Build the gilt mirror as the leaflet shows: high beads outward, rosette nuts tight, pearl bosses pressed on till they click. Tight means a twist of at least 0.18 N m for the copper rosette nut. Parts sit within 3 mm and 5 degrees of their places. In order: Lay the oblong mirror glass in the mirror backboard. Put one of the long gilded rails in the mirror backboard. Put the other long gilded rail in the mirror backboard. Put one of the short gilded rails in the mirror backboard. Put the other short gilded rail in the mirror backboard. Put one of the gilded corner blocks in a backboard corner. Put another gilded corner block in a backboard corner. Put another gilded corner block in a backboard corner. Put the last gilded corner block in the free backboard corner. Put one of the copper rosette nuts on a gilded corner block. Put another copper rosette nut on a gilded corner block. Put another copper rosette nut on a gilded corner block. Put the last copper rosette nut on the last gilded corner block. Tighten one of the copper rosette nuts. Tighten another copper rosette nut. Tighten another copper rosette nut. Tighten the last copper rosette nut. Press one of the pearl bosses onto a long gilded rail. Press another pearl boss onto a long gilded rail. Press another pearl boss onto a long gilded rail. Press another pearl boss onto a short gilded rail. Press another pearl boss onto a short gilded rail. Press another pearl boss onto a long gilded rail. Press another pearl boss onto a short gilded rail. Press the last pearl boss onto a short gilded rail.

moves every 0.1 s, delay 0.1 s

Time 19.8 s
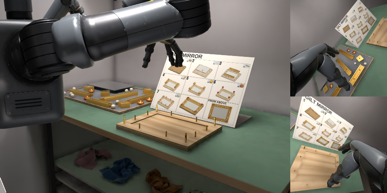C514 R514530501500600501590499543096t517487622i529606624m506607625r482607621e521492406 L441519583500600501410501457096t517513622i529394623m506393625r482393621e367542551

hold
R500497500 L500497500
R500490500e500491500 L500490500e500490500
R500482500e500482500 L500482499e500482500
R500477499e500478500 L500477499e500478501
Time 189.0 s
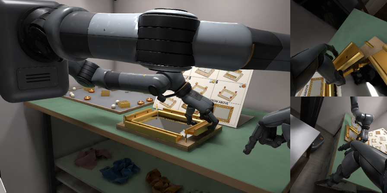C514 R574569399500600500438499579070t517487622i529605624m506543575r487540567e509504364 L552586488522594525414506551025t518481608i526426609m506455564r486457557e443547532

Lr500500499
hold
hold
hold
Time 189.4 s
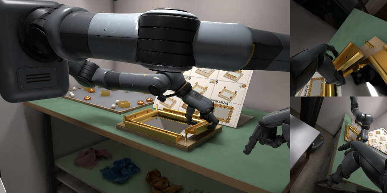C514 R574569399499600500438499579070t517487622i529605624m506543575r487540567e509504364 L552585489522594525414506551025t517482608i526426609m506455564r486457556e443547532

hold
L499501500t501495499i500505499
L498502501t501494499i500506499
L498501501500501499500t501495499i500505499
L499500500500502499500
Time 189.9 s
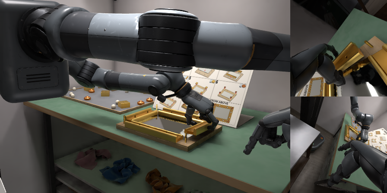C514 R574569399499600500438499579070t517487622i529605624m506543575r487540567e509504364 L552586489522594525414506551025t517482608i526426609m506455564r486457556e443547533

L499500500i500504499
L499500500t501496499
L499500499499498500500
L499499498499497500500
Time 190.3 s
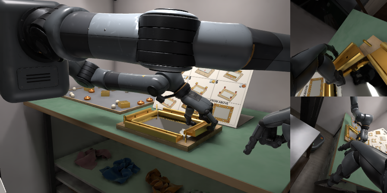C514 R574569399499600500438499579070t517487622i529605624m506543575r487540567e509504364 L551586489523594525415507552025t517482608i526426609m506455564r486457556e442548533

L500499498
hold
L501499499500501500500m500500501r500500501
L502499499500503500500
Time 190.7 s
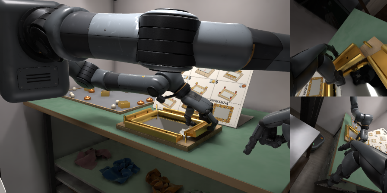C514 R574569399499600500438499579070t517487622i529605624m506543575r487540567e509504364 L551586488522594524414507550025t517482608i526426609m506455564r486457556e442548532

Lt501495499
L501500500t501494498i500505498
L501500501500499500500t500493498i499506498m500500499r500500499
L500499501t500492498i499507498
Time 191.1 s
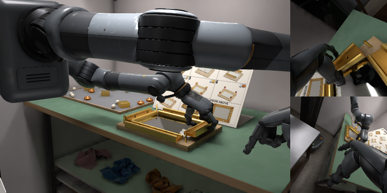C514 R574569399500600500438499579070t517487622i529605624m506543575r487540567e509504364 L551586488523594524415507552025t518482608i526427609m506455564r486457557e443547533

L499499500500499500500t500491498i499508498
L500500500t501490498i499509497
L500500500t501493498i499506498
Lt501494499i499504499
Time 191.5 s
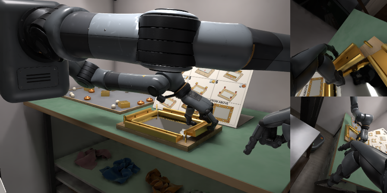C514 R574569399499600500438499579070t517487622i529605624m506543575r487540567e509504364 L551586488522594524414507551024t517482608i526427609m506455563r486457556e443548533

Lt501496499i500503499
L500501500m500500501r500500501
L500502500
L500504500
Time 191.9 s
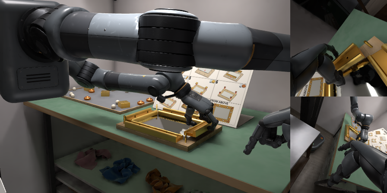C514 R574569399499600500438499579070t517487622i529605624m506543575r487540567e509504364 L552586488522594524414507551025t517482608i526426609m506455564r486457556e443548533

L500505500
L500505499
L500505499
L500504500
